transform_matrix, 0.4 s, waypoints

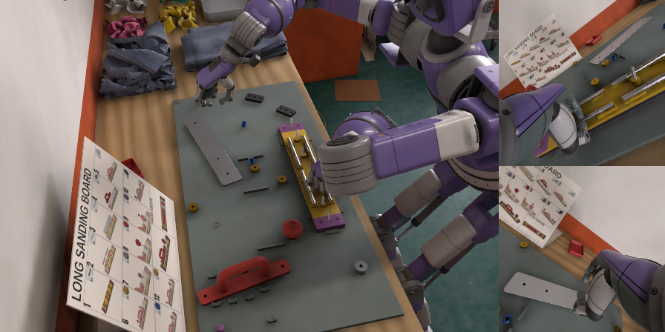R 571 -237 161, 0 0 -100, 100 1 0, 8, tips 17 31 106, 18 64 108, 6 44 74, -10 40 66. L 343 9 23, 7 0 -100, -100 -7 -7, 0, tips 18 -35 106, 20 -54 108, 7 -45 63, -10 -43 55. Base. Camera 632 785 915, -9 -71 -70, -98 19 -7
right matrix: -0.007 1.000 -0.003 0.571 1.000 0.007 0.001 -0.237 0.001 -0.003 -1.000 0.161; gripper: 0.008; thumb: 0.017 0.031 0.106; index: 0.018 0.064 0.108; middle: 0.006 0.044 0.074; ring: -0.010 0.040 0.066
left matrix: 0.067 -0.996 0.066 0.343 -0.998 -0.067 0.000 0.009 0.004 -0.066 -0.998 0.023; gripper: 0.000; thumb: 0.018 -0.035 0.106; index: 0.020 -0.054 0.108; middle: 0.007 -0.045 0.063; ring: -0.010 -0.043 0.055
base: 0.000 0.000 0.000

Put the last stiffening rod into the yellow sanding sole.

right matrix: -0.001 1.000 0.007 0.571 1.000 0.001 0.005 -0.237 0.005 0.007 -1.000 0.161; gripper: 0.047; thumb: 0.018 0.002 0.124; index: 0.018 0.094 0.125; middle: 0.004 0.067 0.115; ring: -0.011 0.053 0.104
left matrix: 0.066 -0.996 0.066 0.343 -0.998 -0.067 -0.001 0.008 0.005 -0.066 -0.998 0.023; thumb: 0.020 -0.040 0.104; index: 0.020 -0.049 0.105; ring: -0.010 -0.042 0.056
